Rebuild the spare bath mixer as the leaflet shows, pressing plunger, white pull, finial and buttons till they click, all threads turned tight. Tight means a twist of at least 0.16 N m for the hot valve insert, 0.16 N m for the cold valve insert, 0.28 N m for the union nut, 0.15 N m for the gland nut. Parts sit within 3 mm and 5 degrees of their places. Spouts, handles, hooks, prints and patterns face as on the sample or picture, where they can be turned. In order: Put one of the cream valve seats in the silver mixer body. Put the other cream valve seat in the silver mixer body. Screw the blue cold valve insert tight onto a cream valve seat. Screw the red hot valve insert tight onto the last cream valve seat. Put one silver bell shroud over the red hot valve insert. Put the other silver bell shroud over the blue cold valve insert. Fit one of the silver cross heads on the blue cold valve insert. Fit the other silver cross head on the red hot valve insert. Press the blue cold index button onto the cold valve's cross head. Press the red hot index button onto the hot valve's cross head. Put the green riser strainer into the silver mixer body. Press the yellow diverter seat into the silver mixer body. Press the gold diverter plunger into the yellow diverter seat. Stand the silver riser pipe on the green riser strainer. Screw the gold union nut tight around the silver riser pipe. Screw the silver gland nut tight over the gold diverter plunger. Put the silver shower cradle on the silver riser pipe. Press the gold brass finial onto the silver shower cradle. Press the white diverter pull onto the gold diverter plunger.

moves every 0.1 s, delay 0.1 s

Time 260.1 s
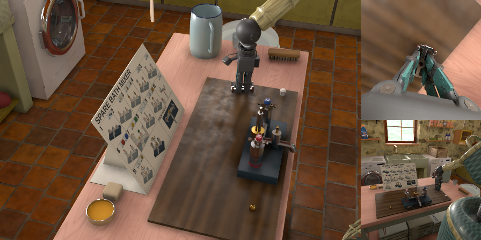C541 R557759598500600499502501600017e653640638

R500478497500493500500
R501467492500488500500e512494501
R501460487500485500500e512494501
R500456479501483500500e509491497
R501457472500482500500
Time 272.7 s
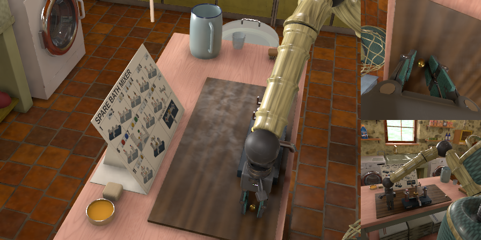C541 R550758457500600499404500528025e599636546

hold
hold
hold
R500490501e502497504
R500479502500501500500e506493507
R501466505e512487512
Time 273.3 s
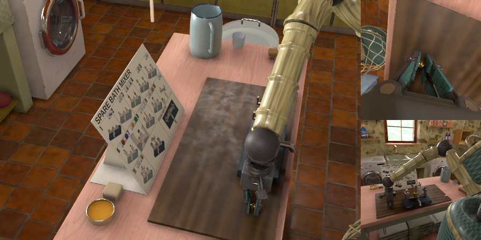C541 R550756457500600499404500529014e599635546

R502459509e515483515
R503454515501501500500e518480521
R504452521e520480525
R505455526500501500500e522482529
R505457530500501500500e523484531
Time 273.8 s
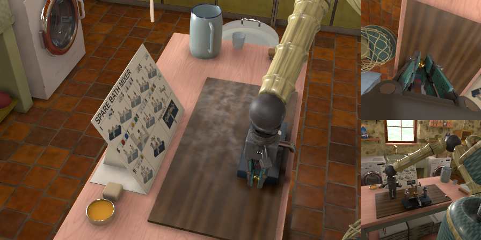C541 R551732465500600500405500530014e608626556

R505459533e523486533
R505462536500501499500e523487534
R506465540e524489536
R507469542501501500500e524492536
R507473545501502500500
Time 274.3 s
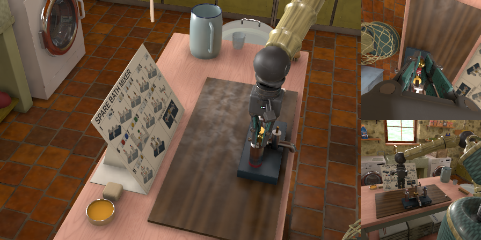C541 R554712484500600499405500532014e621619575

R508478547
R508484550
R508493550501501499500e521504539
R506506543e514508534
R504518532e508509525
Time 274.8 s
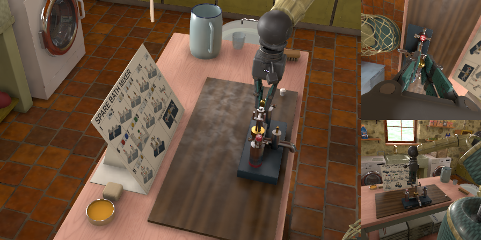C541 R558704510500600499406500534014e634617596

R502522518501501500500
R501518507
R501510501
hold
hold
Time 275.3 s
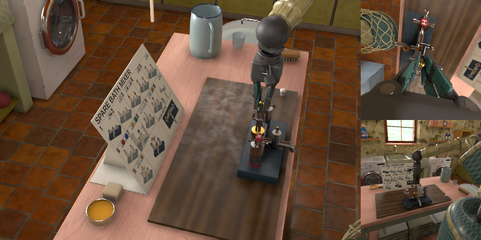C541 R559712517500600500406500535014e636620603

hold
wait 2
R499502500
R499504500
R500505500
R501505499
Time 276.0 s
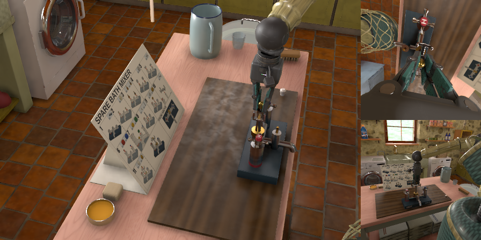C541 R559713517500600500406500535014e635620603

R500506500
R500506500
R500505500
hold
hold
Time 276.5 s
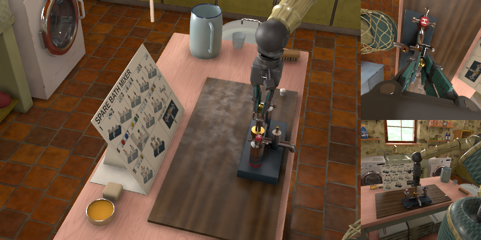C541 R559715517500600500406500535014e635621603

R500503500500500500515
R500502500
hold
hold
hold
